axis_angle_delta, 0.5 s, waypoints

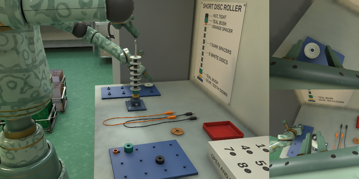R 516 41 356, 68 22 -70, 32 -95 1, 15. L 662 251 64, 71 11 -70, 15 -99 0, 63. Base. Camera 211 -945 501, 27 89 -37, 96 -29 0

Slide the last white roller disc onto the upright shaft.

right position: 0.2 0.4 -0.3; rotation: 0.26 -0.24 0.93 0.5; gripper: 1.2
left position: 0.0 -0.1 0.1; rotation: 0.07 -1.00 0.02 0.1
base: 0.0 0.0 0.0
